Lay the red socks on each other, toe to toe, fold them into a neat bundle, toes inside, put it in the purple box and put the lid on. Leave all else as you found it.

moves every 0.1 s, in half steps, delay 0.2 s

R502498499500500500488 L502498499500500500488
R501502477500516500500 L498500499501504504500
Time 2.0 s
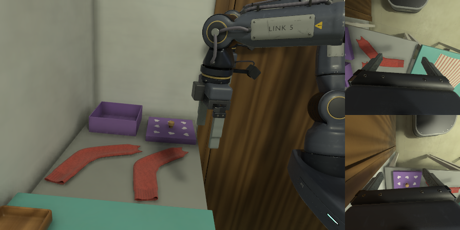C521 R552564495500600500513500401110e626483482 L527567394500600500513500401110e596494359

R497506447500538500474 L489506503498512512474
R496510424500554500500 L484508505499516518500
R495512415500562500473 L483508507500518521461
R495512415500564500500 L481506507500518521500
R495512415500564500486 L481506507500518521477
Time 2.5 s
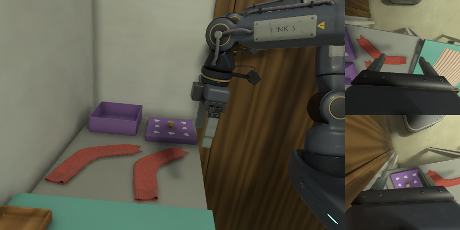C521 R551566480500600500476500403070e625483481 L524569395488599500502500400080e598493359

R495512415499564502500 L483508507502518521500
R495512413499562502486 L483508507502516521486
R497510415500562500500 L483506507502516520500
R495512415500564500490 L481506509504518520490
R495512421499560502500 L483506507504518520500
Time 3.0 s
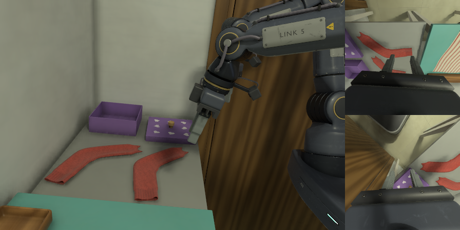C521 R549570457500600500425500433042e618483479 L518571398470595504485500401043e600491357

R496510432499552502500 L488504507504514516500
R498506451498536499500 L492502506503510511500
R501502477498516499500
hold
hold
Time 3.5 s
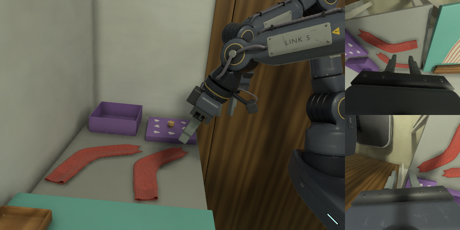C521 R547572442500600500406500467032e611483476 L515573399459591511474500403033e601491355

hold
hold
hold
R502496499 L502498499
hold
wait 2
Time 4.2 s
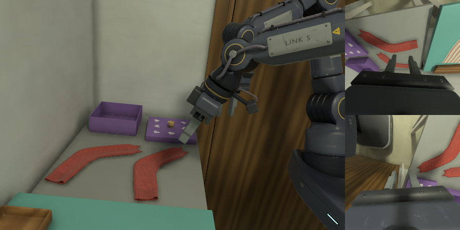C521 R547572442500600500406500467032e612483476 L515573400459591511474500403033e601491355

B504499500
B515496500
B530492500
B543488500
B550486500
B555485499
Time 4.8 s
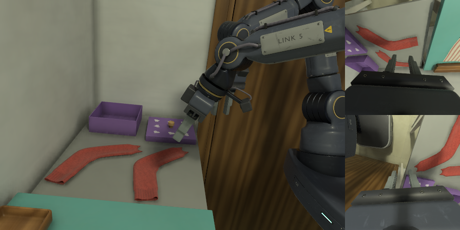C521 R539572443500600500406500467032e600483477 L506573401459591511474500403033e589491357

B552486499
B548487500
B538490500
B525493500
B511497500
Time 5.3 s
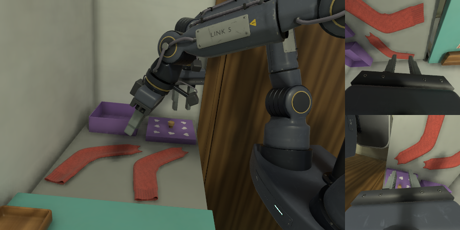C521 R510572447500600500406500467032e573483481 L477573405460591511474500403033e562490360

hold
hold
hold
hold
hold
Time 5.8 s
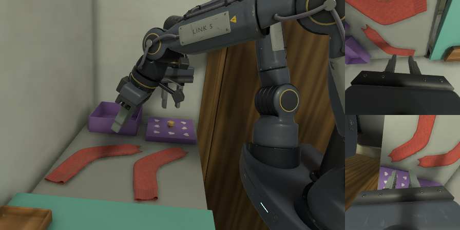C521 R506572448500600500406500467032e570483482 L473573406459591511474500403033e559490361

hold
R480516496 L480516496
R456534493 L456534493
R438546491 L438548490
R436548491 L436548491
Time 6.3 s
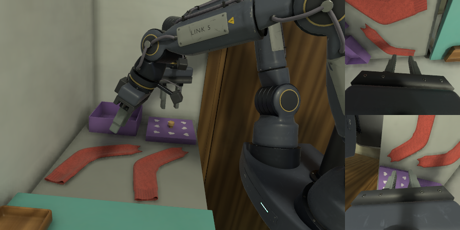C521 R503575448500600500406500467032e564485480 L470575405459591511474500403033e555494362

R434552490 L435550488
R436548491 L436548489
R442544491 L442542491
R450538493 L450538493
R462530495 L462528493
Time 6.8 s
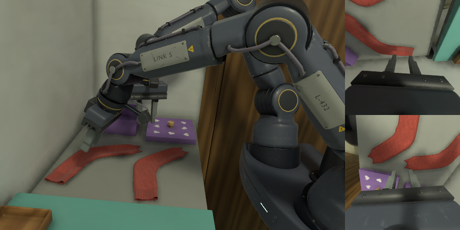C521 R484588445501600500406501467032e545493474 L452589403460591511474500403033e540508365

R472522496 L473522494
R485510495 L485510495
R496502499 L496502499
hold
hold
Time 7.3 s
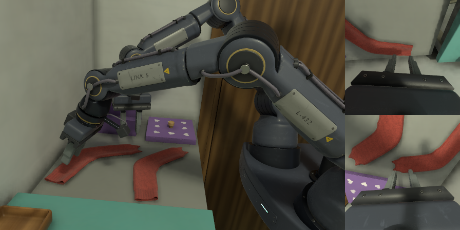C521 R476595444500600500405500467032e539498472 L443596402460591511474500403033e535515366

hold
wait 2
R501522498 L491522501
R501548498500498500500 L482544505499498502500
R501558498 L477552506
R502550499 L480544504
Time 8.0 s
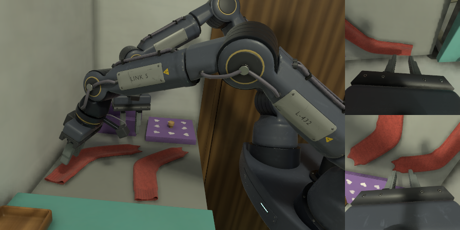C521 R476598444500600500406500467032e536499471 L442599402459591511474500403033e533519367

R504540499 L484536504
R502530501501500502489 L489526503500500500489
R502516501 L496512501
R502504499500500500490 L500504500500500500490
R502502499500500500490
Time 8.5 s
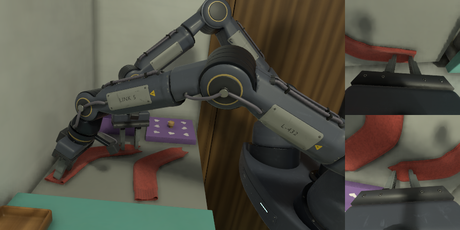C521 R476610444500600500406500466030e532503470 L437609403459591510475500403033e529527369

R501502498500500500490 L502504499500500500490
R502502499500500500490 L502504499500500500490
R502504499500500500490 L502506499500500500490
hold
R502504499500500500490 L502506499500500500494
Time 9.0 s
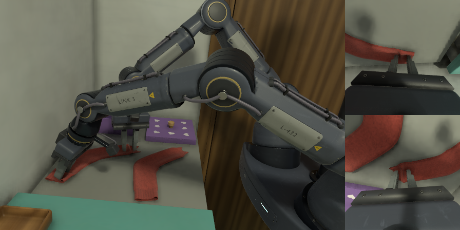C521 R476610444499600500406499467019e532503470 L437609403459590511475500403013e529527369

R502504501501500498494 L502506499500500500494
R502504501501500498495 L502506499500500500493
hold
L503506497
hold
R504504501500500500490 L503506497499500498500
hold
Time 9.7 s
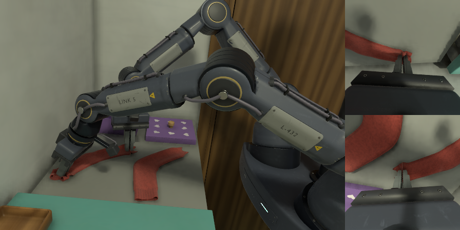C521 R476610444500600500406500466003e532503470 L437609404458590511475500403004e529527369

hold
R504478501 L503480497
R504450501e517484512 L505452497
R507428498500498500500 L511426499499498502500
R515422500500496500500 L523420499500496500500
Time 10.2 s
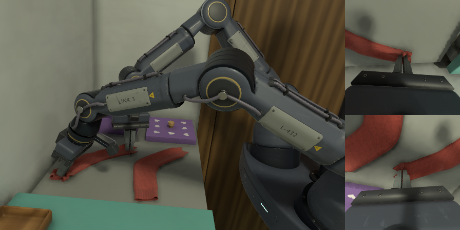C521 R476607444500600500406500466003e535501471 L437607403459591510475500403004e530525369

R527432502500490500500 L542430494500490500500
R538448505500486500500 L561448493500486500500
R546470506500482500500 L573470493500484500500
R549486504500480500500 L582486492500482500500
R551496505501480498500 L587496489500480500500
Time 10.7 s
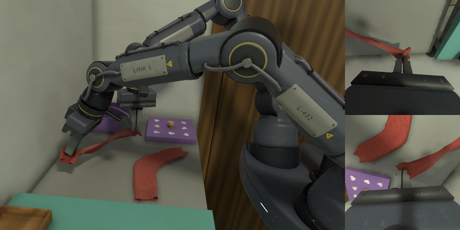C521 R482591445499600500409499459003e546493475 L447590402458590507483500401004e541507368

R551498505501480498500 L586498491500480500500
R553498506500480500500 L586500491500480500500
R553500506500480500500 L588502491501480498500
R551506505500482500500 L585506490501482498500
R547514502500484500500 L576514490498484499500
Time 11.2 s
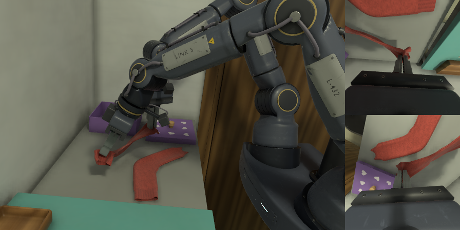C521 R496590447500600500418500442003e555488479 L470589400457590500501500400004e557493372

R540524500500488500500 L559526491498488499500
R530532497 L542530492500494500500
R516522496500498500500 L521522494
R507506498
hold
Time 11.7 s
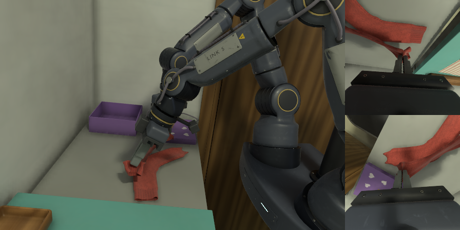C521 R506596447500600500425500434003e557488480 L486595398457590495512500401004e564489376

hold
L502498499500498500500
hold
hold
hold
